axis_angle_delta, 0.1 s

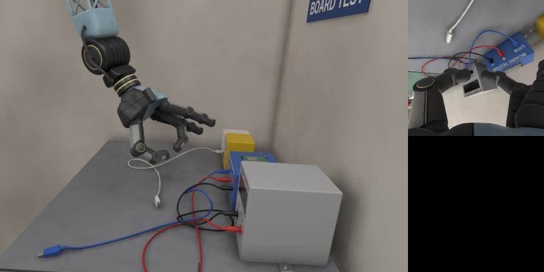R 747 -141 121, 39 -52 -76, 92 25 31, 19, tips 0 -22 158, 30 124 157, 0 20 160, -30 124 157. Camera 413 -744 378, 55 79 -29, 83 -55 7

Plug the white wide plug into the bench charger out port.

position: -0.5 0.4 -0.4; rotation: -0.10 0.44 -0.90 5.0; gripper: 1.9; thumb: 0.0 0.0 0.0; index: 0.0 0.0 0.0; middle: 0.0 0.0 0.0; ring: 0.0 0.0 0.0
